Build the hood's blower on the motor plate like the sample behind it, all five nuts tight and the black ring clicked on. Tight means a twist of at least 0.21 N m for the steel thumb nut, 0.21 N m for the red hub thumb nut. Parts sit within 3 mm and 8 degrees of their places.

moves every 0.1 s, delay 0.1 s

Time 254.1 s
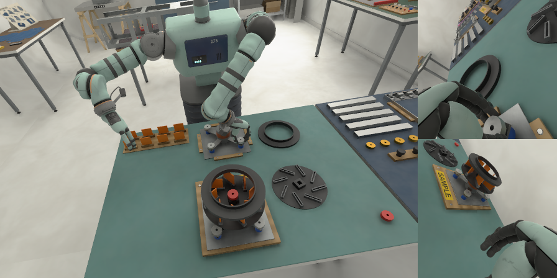C542 R423616381500600500560500420041t513512604i520566605m506567605e368591457 L520647408500600500403500476021t514481604i520448605m505446606e539556438

L500499502500552500500t497487497i500503499
L500499502500552500500
L500500502500552500500
L500500502501552501500
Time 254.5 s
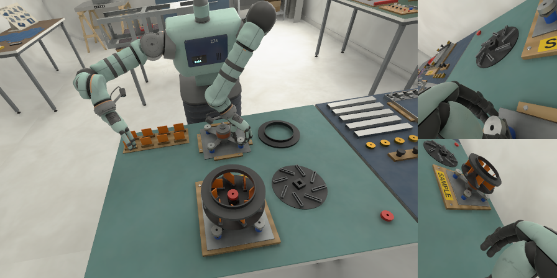C542 R423616381500600500560500420041t513512604i520566605m506567605e368591457 L519647407501600499414501551021t513481604i521448605m505446606e539547440

L500499502501549501500
L501500502501539500500
L501500503501528500500
L501499503500515501500
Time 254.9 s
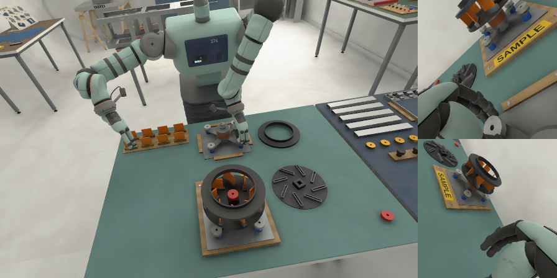C542 R423616381500600500560500420041t513512604i520566605m506567605e368591457 L519648407501600499462501593021t513481604i521448605m505446606e545541443

hold
hold
L502500502501500500500t498488497
L502500503t499494499i500501500m500503499
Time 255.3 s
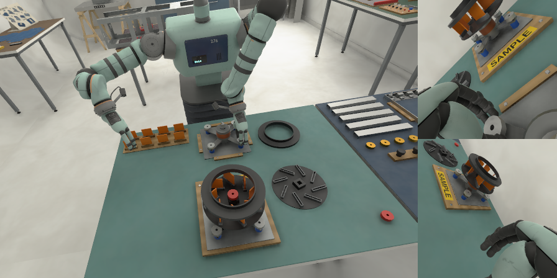C542 R423616381500600500560500420041t513512604i520566605m506567605e368591457 L519647407500600499470501595021t513481604i521448605m505446606e547540443

L501500504t500501500i500499500m500499500
L501500504501498500500
L501500503501497500500t500502500i500498500m500499500
L501499503500494501500t500502500i500498500m500498500
L501499503500489501500t500504500i500497500m500497500
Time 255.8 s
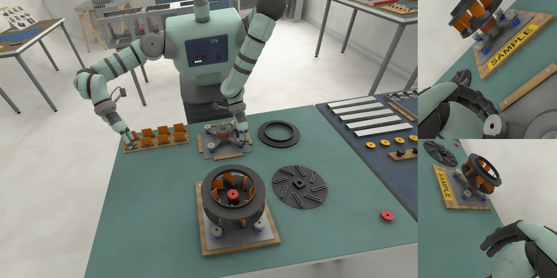C542 R423616381500600500560500420041t513512604i520566605m506567605e368591457 L519648408500600500468500595025t514482604i521445606m506444606e547540443

L500499502500477500500t499505500i499491500m500490499
L500499501500464500500t499503500i499490499m500493499
L500499501500454500500t499500500i499493499
L500499501500449500500i499498500m500499500
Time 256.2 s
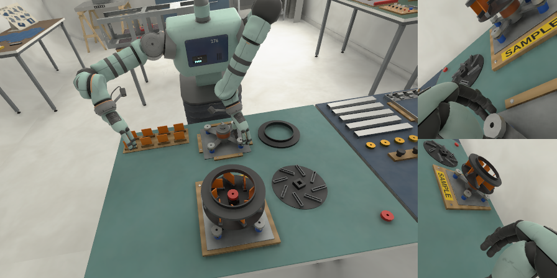C542 R423616381500600500560500420041t513512604i520566605m506567605e368591457 L519648408500600500438500578037t513486604i521438606m506437606e542542442

L501499502500448500500i500501500
L501498502500448500500m500501500
L501499501500447500500i500501500
L501499501500447500500
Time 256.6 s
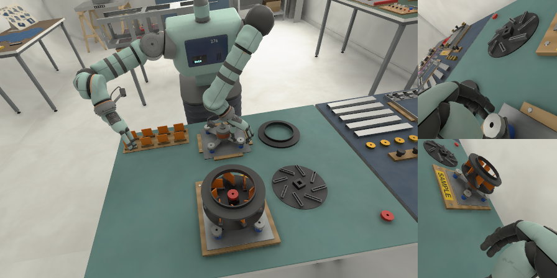C542 R423616381500600500560500420041t513512604i520566605m506567605e368591457 L519648408500600500401500511037t513485604i520436605m506436606e538550440

L501499501500447500500
L501499501500448500500
L501499501500448500500
L501498501500448500500
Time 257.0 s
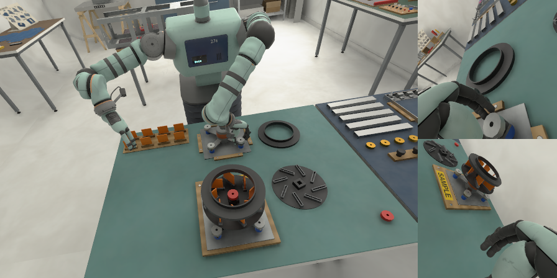C542 R423616381500600500560500420041t513512604i520566605m506567605e368591457 L519648408500600500424500435036t513485604i520436605m506436606e539561437

L502499502500448500500
L502499502500448501500
L502499501499447501500
L501499501499447500500
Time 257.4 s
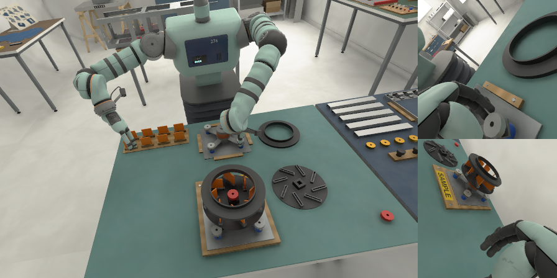C542 R423616381500600500560500420041t513512604i520566605m506567605e368591457 L519648408500600501494501400036t513485604i520436605m506436606e551567435

L501499502500448500500
L501498502500448501500
L501498502499447501500e544493513
L501499502499447500500
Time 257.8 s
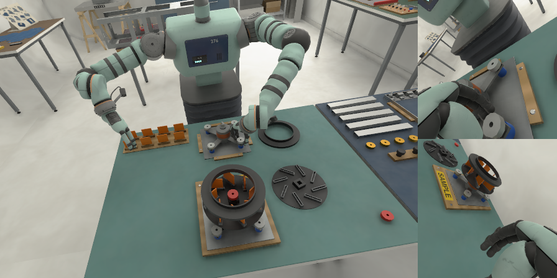C542 R423616381500600500560500420041t513512604i520566605m506567605e368591458 L519648408501600501568500426036t513485604i520436605m506436606e571568439

L501499502499448500500
L500498502499448501500
L499498502499447501500
L499498502499447501500
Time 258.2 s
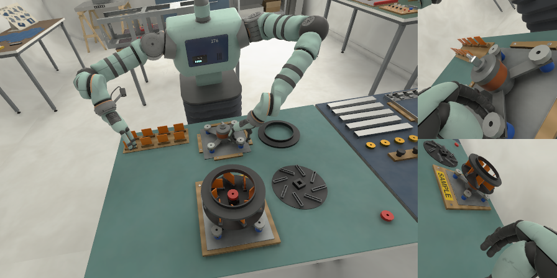C542 R423616381500600500560500420041t513512604i520566605m506567605e368591458 L519648408501600501600499498036t513485604i520436605m506436606e584561445

L498498503500447501500
L499497501500449500500e447462496
L502497500499459499500
L503499501499471498500e477492498
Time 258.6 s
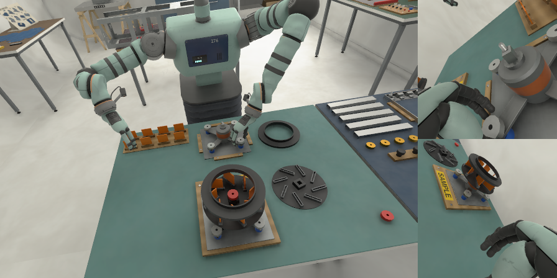C542 R423616381500600500560500420041t513512604i520566605m506567605e368591457 L518648408498600501571500570036t513485604i520436605m506436606e570542445

L502499502499485499500
hold
hold
L499499501500500500500
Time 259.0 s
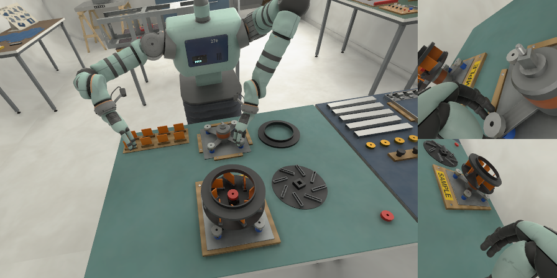C542 R423616381500600500560500420041t513512604i520566605m506567605e368591457 L519648408500600500550500587036t513485604i520436605m506436606e564540445

hold
Lt500497500i500502500m500503500
L501498501t500495500i500505500m500506500
L502497501500501500500
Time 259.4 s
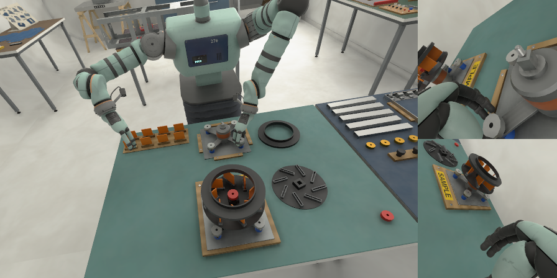C542 R423616381500600500560500420041t513512604i520566605m506567605e368591457 L519648408500600500549500587036t513485604i520437605m506437606e564540445

Lt500495500i500505500m500506500e506503500
L500498501500502500500t500496500i500505500m500506500
L500499501500504500500t500501500m500506500
L501498501500506500500t500501500i500505500m500500499
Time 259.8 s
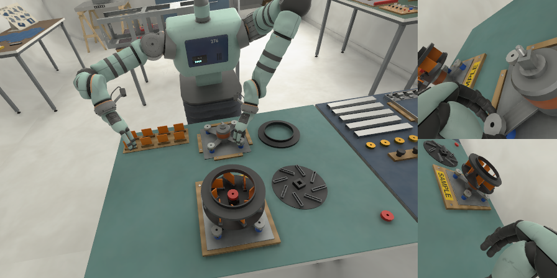C542 R423616381500600500560500420041t513512604i520566605m506567605e368591457 L519647408500600500551500586025t513481605i520442605m506443606e565540445

L501499502500512501500t500495499i500501500m500503499
L500499502500518501500t501486497i499504499m500506497
L501498502500528500500t501480495i499507498m499510497
L500498501500539500500t501482496
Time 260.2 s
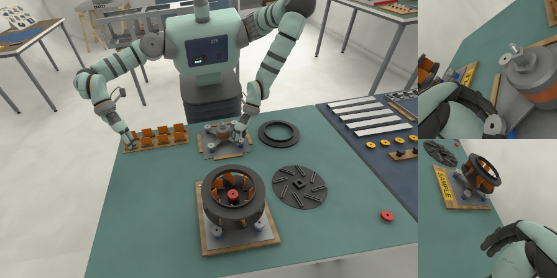C542 R423616381500600500560500420041t513512604i520566605m506567605e368591457 L519647408500600500565500576024t513481605i520444606m506444606e570542445

L500499501500547500500t501486496i499505498m500508497
L501499501500550500500t501484496i499506498
L501499501500551500500t501482495i499507498m500508497e511536494
L501499502500552501500t500481494i499508498m500509496
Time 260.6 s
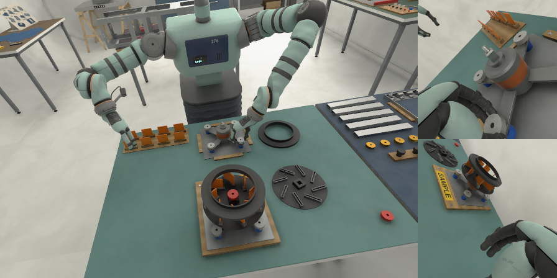C542 R423616381500600500560500420041t513512604i520566605m506567605e368591457 L519647408500600500598500519022t514479605i520444605m505445605e580553446

L501498502501552500500
L501499502501552500500
L500499502500551500500i499509497m499510496
L500498502500552500500
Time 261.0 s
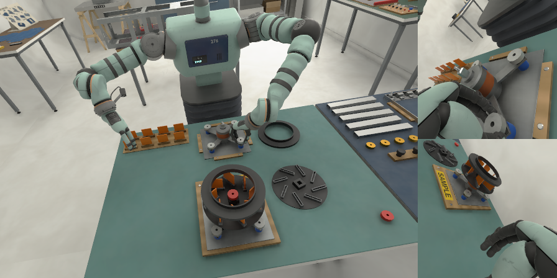C542 R423616381500600500560500420041t513512604i520566605m506567605e368591457 L519648408500600500582500443021t513478604i520443605m506444605e574564440

L501498502500552500500
L501498502500552500500
L501498502500552499500t500486496i498508498m501509497
L500498502500552499500t500488497m501508497e456496500
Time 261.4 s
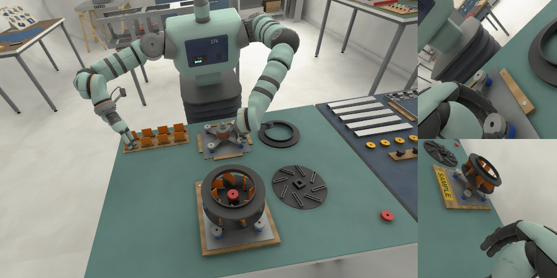C542 R423616381500600500560500420041t513512604i520566605m506567605e368591457 L519648408499600500518500402021t513478604i520444605m504444605e556567436

L501498502500552500500i499507498
L501498502500552500500
L501499501499552500500t500488497
L501498501499552500500t500487496
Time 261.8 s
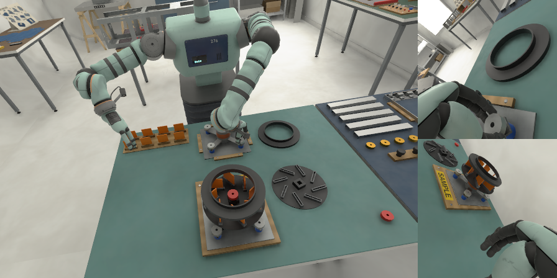C542 R423616381500600500560500420041t513512604i520566605m506567605e368591457 L519648408500600500443500418022t513479604i520444605m506444605e541563436

L501498501500552500500
L501498501500551500500t501485496i499508498m500509497
L501498501500551500500t501483495
L501498501500551500500t501482495i498509498m499510497
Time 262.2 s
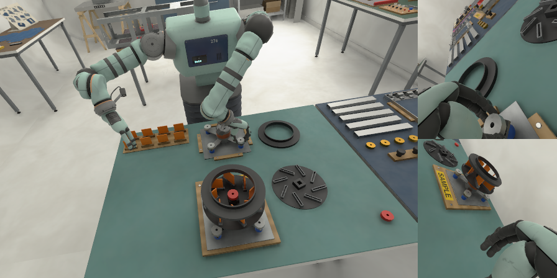C542 R423616381500600500560500420041t513512604i520566605m506567605e368591457 L519648408500600500402500483022t512479604i520444605m506444605e537554439

L501498501500551500500
L501498501500551500500
L500498501500551500500
L500498501500549501500
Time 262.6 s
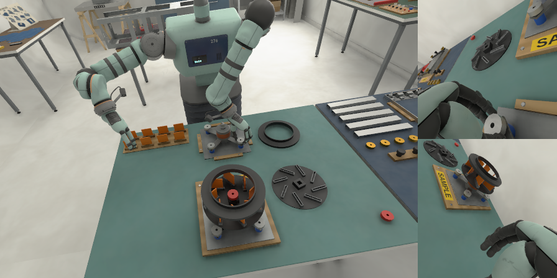C542 R423616381500600500560500420041t513512604i520566605m506567605e368591457 L519648408501600500418500558021t512479604i520444605m505445606e539544442

L501498501500540501500
L501498501500528500500
L500498501500515500500
Le501500500
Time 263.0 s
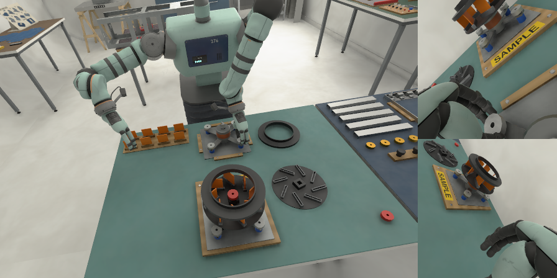C542 R423616381500600500560500420041t513512604i520566605m506567605e368591457 L519648408500600500466500594021t513479604i520444605m505445606e545539443

Lt500488497i500506498m501507497
Lt500486496i499507498
Lt500488497i499506498m500506497
Lt500496499i499502499m499503499
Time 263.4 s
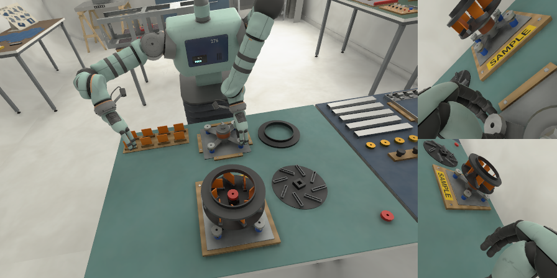C542 R423616381500600500560500420041t513512604i520566605m506567605e368591457 L519648408500600500470500595022t512479604i520444605m505445606e545539444

Lt500501500i500499500m499500500
L501498501500498500500i500499500m500499500
L501498502500497500500t501502500i500498500m500498500
L501499502500494500500t501502500i500498500m500498500
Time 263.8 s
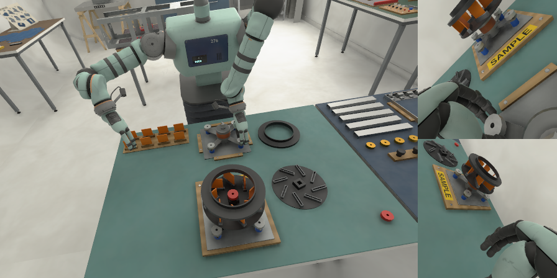C542 R423616381500600500560500420041t513512604i520566605m506567605e368591457 L519647408500600500468500595025t512481604i520443605m504443606e545539444

L501499501500489500500t501505500i500494500m500493500
L501499501499476500500t500504500m500493499
L501498501499464500500m501495499
L501498500500455500500
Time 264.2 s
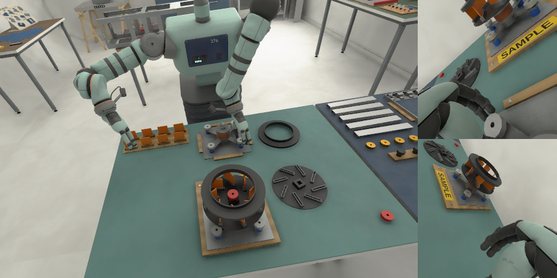C542 R423616381500600500560500420041t513512604i520566605m506567605e368591457 L519648408500600500444500583035t513484604i520437605m504437605e542540443

L501499501500450500500
L501500502500447500500
L500499502500447500500
L501498501500447500500
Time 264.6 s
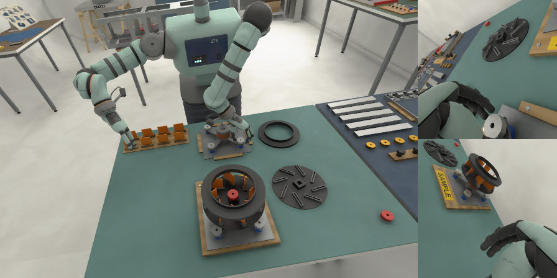C542 R423616381500600500560500420041t513512604i520566605m506567605e368591457 L519648408500600500402500520036t513485604i520436605m505436605e536547441

L501499501500448500500e506529491
L501499501500448500500
L501499501500447500500
L501499502500447500500
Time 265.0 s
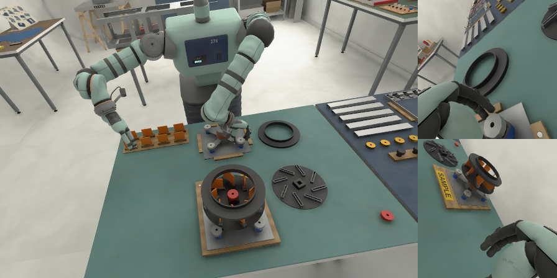C542 R423616381500600500560500420041t513512604i520566605m506567605e368591457 L519647408500600500418500443036t513485604i520436605m505436605e538558437

L501499502500448500500
L502498501500448500500
L502498501499448501500
L502499501499447501500
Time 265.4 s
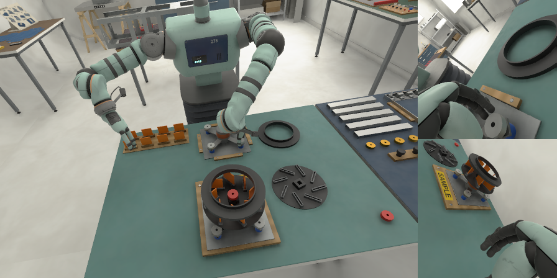C542 R423616381500600500560500420041t513512604i520566605m506567605e368591457 L519647408501600500484500401036t513485604i520436605m505436605e547566435

L501499502500447500500
L501499502500448500500
L501499502499448501500
L501499502499447501500
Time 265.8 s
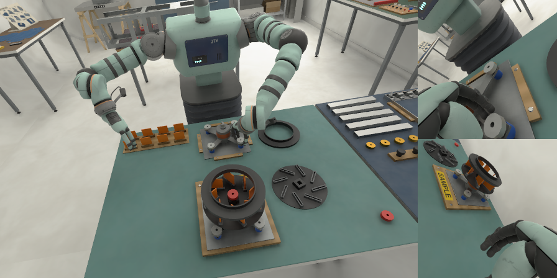C542 R423616381500600500560500420041t513512604i520566605m506567605e368591457 L519648408501600500560500420036t513485604i520436605m505436605e566568437

L501498501499447501500
L501498502499447501500
L500498502499447501500e519477513
L499498502499447500500
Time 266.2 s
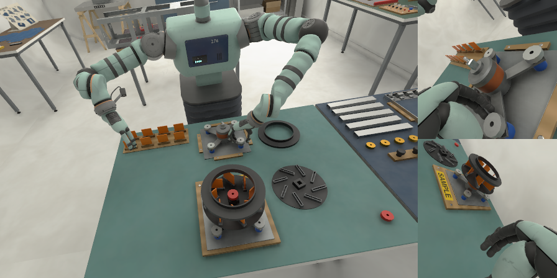C542 R423616381500600500560500420041t513512604i520566605m506567605e368591458 L519648408501600501599500489036t513485604i520436605m505436605e583564444

L498498503500448500500
L498498503500448501500
L499498501499447501500e448461497
L501497499499447500500e455479497
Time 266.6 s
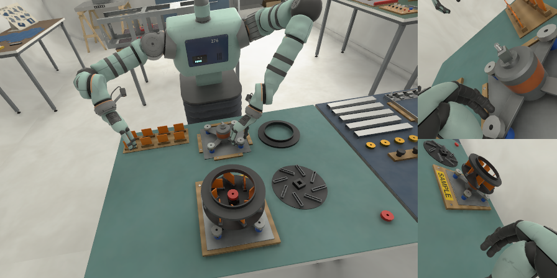C542 R423616381500600500560500420041t513512604i520566605m506567605e368591458 L518647408499600501577500563036t513485604i520436605m505436605e575546446

L503499500499448499500e468493496
L503499502500459499500e481503495
L502500504500472499500e492508495
L500499503500485499500e496505497
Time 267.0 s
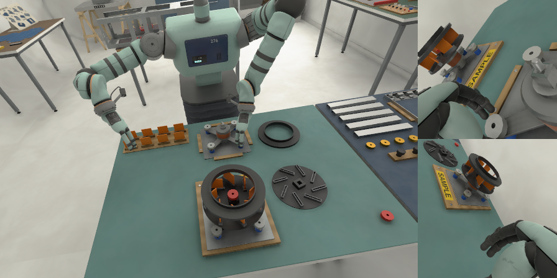C542 R423615381500600500560500420041t513512604i520566605m506567605e368591457 L519647408499600500520500598036t513485604i520436605m505436605e561540444

hold
hold
L500498501500500500500
hold
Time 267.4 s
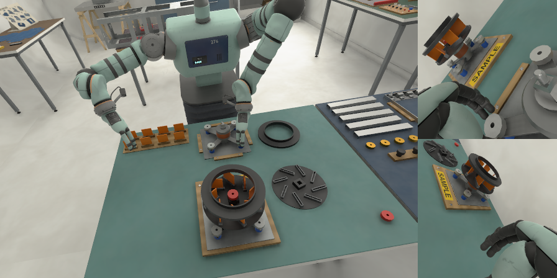C542 R423616381500600500560500420041t513512604i520566605m506567605e368591457 L519648408500600500511500599036t513485604i520436605m505436605e560541443

hold
Lt500497500i500503500m500502500
L501499501500501500500t500495500i500505500m500505500e508504499
Lt500495500e509504499
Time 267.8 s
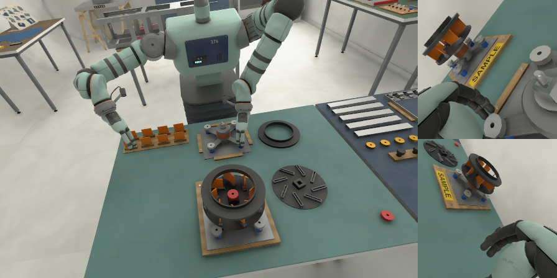C542 R423616381500600500560500420041t513512604i520566605m506567605e368591457 L519647408500600500511500599034t513484604i520437605m505437605e560541443

L501499501500502500500t500495500i500505500m500505500
L501499501500504500500t500496500i500505500m500505500
L501498501499507500500t500501500i500505500m500505500
L501498501499512501500i500499500m500505500
